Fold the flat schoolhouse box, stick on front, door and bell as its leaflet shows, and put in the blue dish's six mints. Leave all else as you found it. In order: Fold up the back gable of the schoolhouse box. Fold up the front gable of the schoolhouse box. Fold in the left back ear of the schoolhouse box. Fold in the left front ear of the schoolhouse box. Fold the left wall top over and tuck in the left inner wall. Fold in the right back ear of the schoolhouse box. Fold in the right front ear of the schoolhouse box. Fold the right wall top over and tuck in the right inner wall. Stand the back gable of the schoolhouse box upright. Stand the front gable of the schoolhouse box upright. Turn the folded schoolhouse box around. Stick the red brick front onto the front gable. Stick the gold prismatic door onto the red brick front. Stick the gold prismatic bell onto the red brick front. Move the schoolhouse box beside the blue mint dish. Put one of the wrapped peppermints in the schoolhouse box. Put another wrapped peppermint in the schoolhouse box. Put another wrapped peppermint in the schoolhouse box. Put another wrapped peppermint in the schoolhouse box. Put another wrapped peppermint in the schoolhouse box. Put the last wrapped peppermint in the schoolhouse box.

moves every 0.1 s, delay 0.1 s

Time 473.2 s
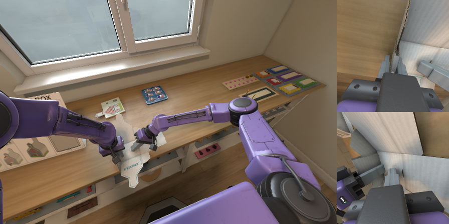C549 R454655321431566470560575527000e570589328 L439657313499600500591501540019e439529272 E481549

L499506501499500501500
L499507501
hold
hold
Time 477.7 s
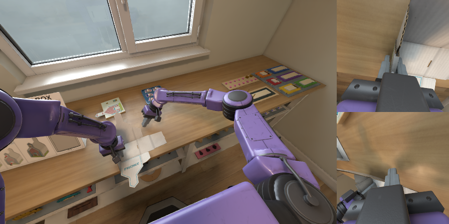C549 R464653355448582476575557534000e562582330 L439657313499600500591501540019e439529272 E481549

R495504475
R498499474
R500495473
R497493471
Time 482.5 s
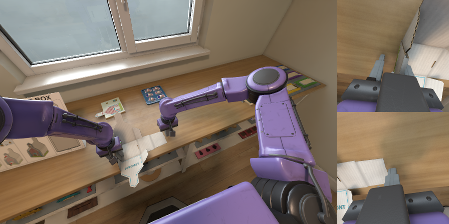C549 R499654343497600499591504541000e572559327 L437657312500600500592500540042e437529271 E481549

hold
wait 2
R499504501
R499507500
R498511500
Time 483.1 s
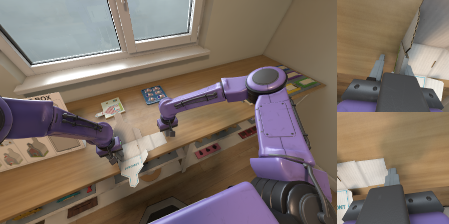C549 R499655343497600499591504541000e572559327 L437657312500600500592500540042e437529271 E481549

R498511500
R496509500
R495505499
R494502498
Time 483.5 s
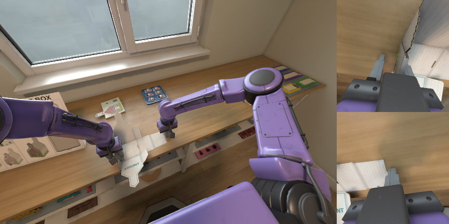C549 R499657343497600499591503541000e570560327 L437657312500600500592500540042e436529272 E481549

R492501498e497502501
R492497498e497502501
R493490498
R491481497 L498507499
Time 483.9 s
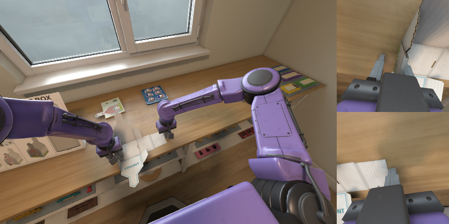C549 R497657342497600499591503541000e569560328 L437657312500600500592500540042e437529271 E481549

R489474496
R484472494499501501500
R479472492499500502500
R474477489498500504500e494494499
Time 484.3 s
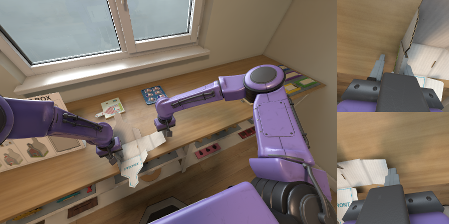C549 R495650341498600499591503541000e568555326 L436657312499600500591501541041e437529272 E481549

R470482487496500508500 L499507500499500501500
R469488487493500515500
R471493488490500522513
R478493492487500529500
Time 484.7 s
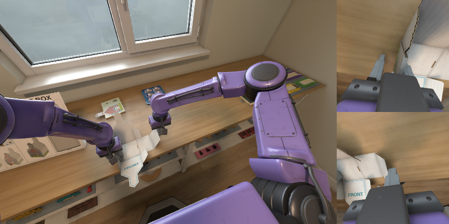C549 R487644337489599495591512541000e570556327 L437657312499600500591500541042e438529272 E481549

R483496494485500534525
R486501495484500536500e550549493
R487506496484500537518e545557491
R487510496484500537500e538562488
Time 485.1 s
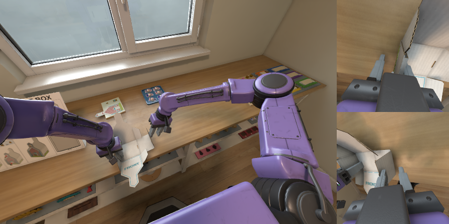C549 R482642335457588479580548536045e584569326 L437657312499600500591501540042e437529271 E481549

R488513497484501536512
R490514498486501533500
R491514499488501529506
R490509498490501523500
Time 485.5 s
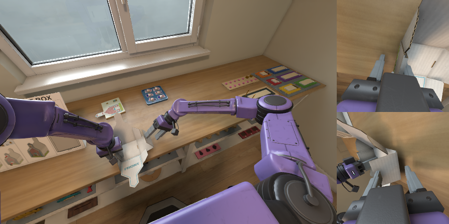C549 R478646333429562467556579525067e591587322 L437658312499600500591501540041e437529272 E481549

R489505497492501518500
R487501496493501514500
R487500496495500512500
R490500497496500509500
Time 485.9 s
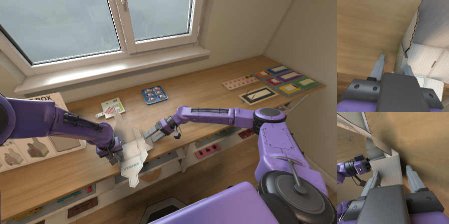C549 R475648332418543463539590517067e591596320 L437658312499600500591501540041e437529272 E481549

R494500499498500505500
hold
hold
hold
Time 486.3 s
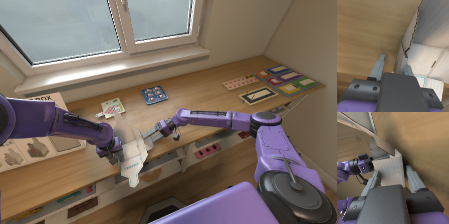C549 R473648331416537462534593515067e591598319 L437658312499600500591501540041e437529272 E481549

hold
hold
R495498499501500496491
R489495497503500493478
